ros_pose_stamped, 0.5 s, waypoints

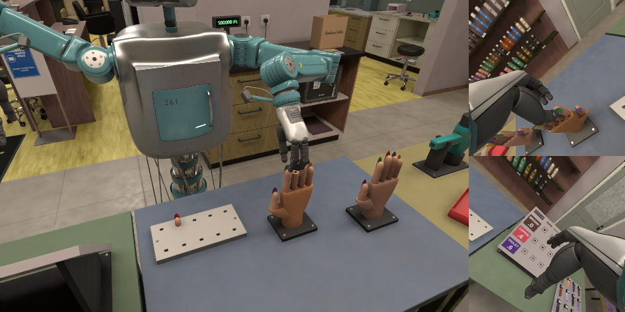R 375 -426 1157, 0 0 -100, 100 0 0, 96, tips 15 -12 123, 21 106 124, 4 106 125. L 567 163 1035, 0 0 -100, -100 -2 0, 24, tips 15 -26 124, 22 -65 125, 5 -64 125. Base. Camera 1043 -162 1431, -78 30 -56, 36 93 -1
right_pose: {position: {x: 0.3750, y: -0.4256, z: 1.1570}, orientation: {x: 0.707, y: 0.707, z: 0.000, w: 0.000}}
right_gripper: {position: 0.0960}
right_thumb: {thumb_x: 0.0150, thumb_y: -0.0120, thumb_z: 0.1231}
right_index: {index_x: 0.0212, index_y: 0.1056, index_z: 0.1243}
right_middle: {middle_x: 0.0040, middle_y: 0.1063, middle_z: 0.1253}
left_pose: {position: {x: 0.5672, y: 0.1626, z: 1.0349}, orientation: {x: -0.713, y: 0.701, z: 0.001, w: 0.002}}
left_gripper: {position: 0.0238}
left_thumb: {thumb_x: 0.0147, thumb_y: -0.0258, thumb_z: 0.1244}
left_index: {index_x: 0.0215, index_y: -0.0651, index_z: 0.1254}
left_middle: {middle_x: 0.0045, middle_y: -0.0641, middle_z: 0.1251}
base: {forward: 0.0000, left: 0.0000, turn_left: 0.000}

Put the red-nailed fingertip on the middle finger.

right_pose: {position: {x: 0.3750, y: -0.4256, z: 1.1567}, orientation: {x: 0.707, y: 0.707, z: 0.000, w: 0.000}}
left_pose: {position: {x: 0.5373, y: 0.0867, z: 1.0456}, orientation: {x: -0.712, y: 0.702, z: 0.001, w: 0.002}}
left_gripper: {position: 0.0293}
left_thumb: {thumb_x: 0.0147, thumb_y: -0.0244, thumb_z: 0.1244}
left_index: {index_x: 0.0215, index_y: -0.0680, index_z: 0.1255}
left_middle: {middle_x: 0.0045, middle_y: -0.0680, middle_z: 0.1255}
